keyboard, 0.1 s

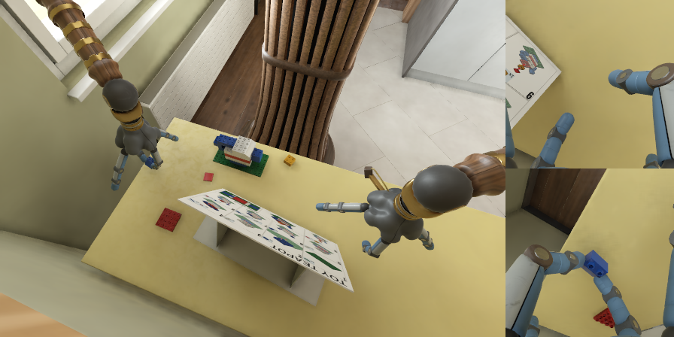R -371 741 407, -10 98 -16, 83 0 -55, 25, tips 0 -22 177, 134 0 168, -1 22 178, -136 0 165. L 321 666 159, 0 100 1, 36 -1 93, 75, tips 0 47 179, 145 0 159, 0 -48 178, -146 0 158. Base. Camera 1493, 0 89 46, 100 0 0

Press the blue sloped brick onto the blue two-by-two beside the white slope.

R> d15 r14 s5 e4 x15 index -3 0 2 ring 2 0 1
